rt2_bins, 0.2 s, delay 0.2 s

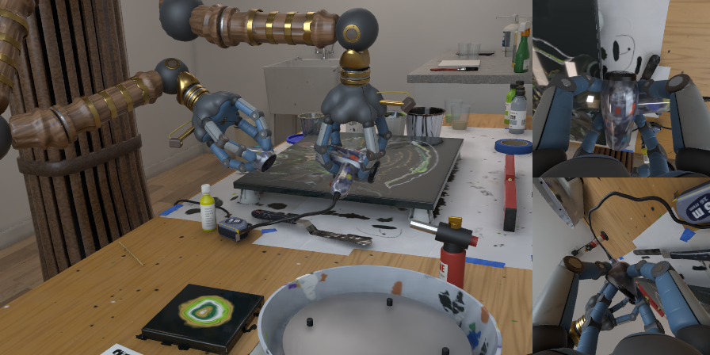R 567 -175 194, 82 -14 -55, 7 99 -15, 50, tips 0 -36 178, 27 0 178, 0 34 178, -22 1 178. L 738 -73 157, -8 13 -99, 73 -67 -14, 78, tips 0 47 178, 52 -2 177, 2 -50 177, -40 2 177. Camera 1054 -1112 479, -43 85 -31, 90 43 -5

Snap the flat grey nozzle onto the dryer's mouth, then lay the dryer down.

0 134 158 132 125 114 128 209 128 128 128 128 128 128 128 128 128 128 128 128 128 128 128 128 128 128 173 128 128 128 128 128 128 127 128 128 128 128 128
